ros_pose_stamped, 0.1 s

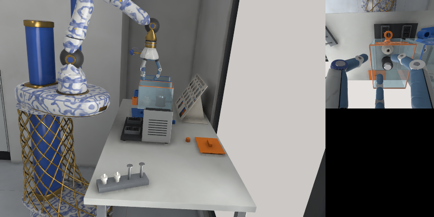R 383 196 1077, -1 -2 -100, 3 100 -2, 61, tips 0 -39 147, 33 19 147, -33 19 146. Base. Camera 1026 -928 1349, -41 85 -32, 88 46 9
pose: {position: {x: 0.3834, y: 0.1963, z: 1.0766}, orientation: {x: -0.016, y: -1.000, z: 0.011, w: 0.006}}
gripper: {position: 0.0607}
thumb: {thumb_x: 0.0000, thumb_y: -0.0393, thumb_z: 0.1467}
index: {index_x: 0.0329, index_y: 0.0189, index_z: 0.1467}
middle: {middle_x: -0.0326, middle_y: 0.0190, middle_z: 0.1465}
base: {forward: 0.0000, left: 0.0000, turn_left: 0.000}

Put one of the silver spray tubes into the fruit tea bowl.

pose: {position: {x: 0.4067, y: 0.1470, z: 1.0754}, orientation: {x: -0.034, y: -0.999, z: 0.011, w: 0.006}}
gripper: {position: 0.0735}
thumb: {thumb_x: 0.0000, thumb_y: -0.0446, thumb_z: 0.1466}
index: {index_x: 0.0388, index_y: 0.0227, index_z: 0.1466}
middle: {middle_x: -0.0386, middle_y: 0.0228, middle_z: 0.1463}
base: {forward: -0.0001, left: 0.0001, turn_left: 0.000}
